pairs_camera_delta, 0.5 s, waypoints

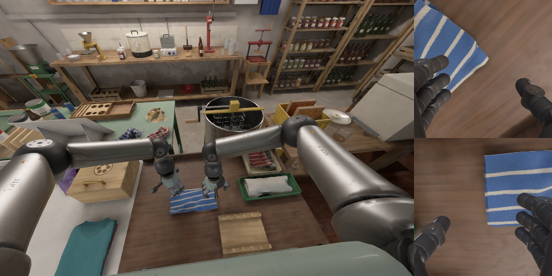R 46 272 719, 9 67 74, -99 16 -3, 79, tips 0 -49 145, 23 48 147, 0 48 147, -23 47 147. L -182 252 725, -5 65 76, -72 -55 42, 79, tips 0 49 145, 23 -48 147, 0 -47 147, -23 -47 147. Base. Camera 778, 0 -69 -73

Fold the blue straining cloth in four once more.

R: position x=-3 y=+5 z=-5 rotation rx=-0.1 ry=-0.3 rz=+1.0 grip=+31 thumb thumb_x=+0 thumb_y=-17 thumb_z=+0 index index_x=+0 index_y=+18 index_z=+0 middle middle_x=+0 middle_y=+18 middle_z=+0 ring ring_x=+0 ring_y=+18 ring_z=+0 | L: position x=-3 y=+13 z=-10 rotation rx=-0.3 ry=-10.0 rz=-11.6 grip=+31 thumb thumb_x=+0 thumb_y=+17 thumb_z=+0 index index_x=+0 index_y=-17 index_z=+0 middle middle_x=+0 middle_y=-18 middle_z=+0 ring ring_x=+0 ring_y=-18 ring_z=+0 | base forward=+0 left=+0 turn_left=+0.0
